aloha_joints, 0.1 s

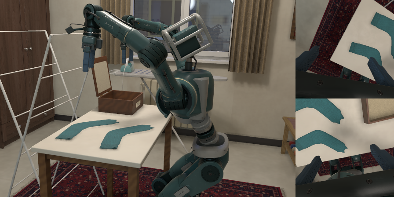R joints 154 19 -118 83 -32 99 -127, 377 -86 361, 0 0 -100, 0 -100 0, 110. L joints -10 132 39 81 127 -110 33, 382 384 383, 10 4 -99, 27 -96 -1, 110. Torso joints 272. Base. Camera -142 1445 550, 24 -94 -24, -97 -26 3
[-0.180, 2.305, 0.680, 1.414, 2.220, -1.917, 0.583, 1.00, 2.685, 0.330, -2.066, 1.445, -0.560, 1.724, -2.223, 1.00, 0.272, 0.000, 0.000, 0.000]

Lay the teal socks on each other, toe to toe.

[-0.023, 2.177, 0.525, 1.521, 2.166, -1.888, 0.625, 1.00, 2.685, 0.330, -2.066, 1.446, -0.561, 1.723, -2.223, 1.00, 0.272, 0.000, 0.000, 0.000]
